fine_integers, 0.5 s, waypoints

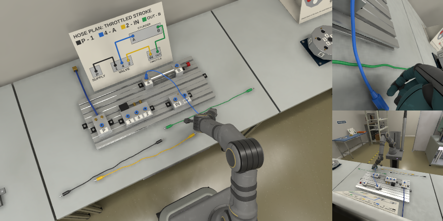R 468 -183 858, -19 -13 -97, 56 -83 0, 13, tips 14 21 91, 14 58 92, 5 36 62. Camera 191 247 2048, 32 -21 -92, -44 -89 4
46836,-18329,85836,29142,9002,-3373,1349,1417,2100,9062,1405,5787,9198,526,3631,6211

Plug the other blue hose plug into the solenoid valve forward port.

46835,-18390,85036,29119,9016,-3356,323,1515,2563,9059,1598,4649,9209,527,3640,6204
